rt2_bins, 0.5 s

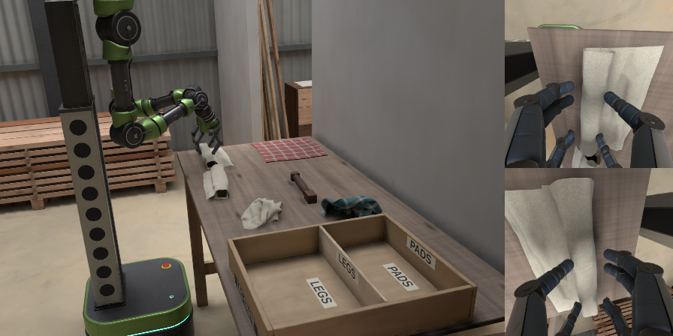R 381 -36 51, -18 11 -98, -98 1 18, 43, tips 0 -31 146, 12 30 147, -12 29 147. L 385 76 51, -19 -10 -98, 98 -5 -18, 43, tips 0 31 145, 12 -29 146, -12 -29 147. Base. Camera 104 -1969 685, 23 91 -35, 97 -26 -4

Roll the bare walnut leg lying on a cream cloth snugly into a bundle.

0 132 128 117 129 148 129 168 128 128 128 128 128 128 128 128 128 131 128 117 129 147 126 168 128 128 128 128 128 128 128 128 128 128 128 128
